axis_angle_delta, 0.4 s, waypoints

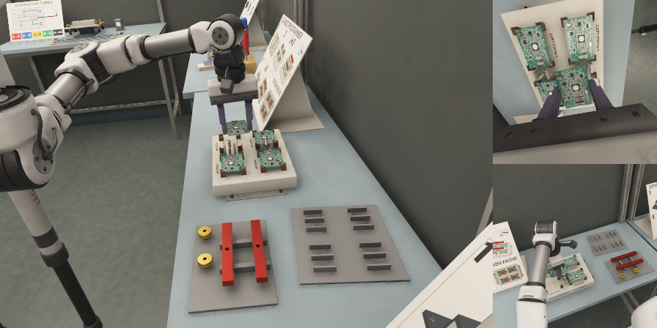R 621 256 104, 1 1 -100, -99 -10 -1, 51. Base. Camera 625 -538 474, 1 86 -52, 99 -6 -8

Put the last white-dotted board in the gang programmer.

position: -2.2 3.8 -3.3; rotation: 0.03 0.09 -1.00 4.3; gripper: 4.3
base: 0.0 0.0 0.0
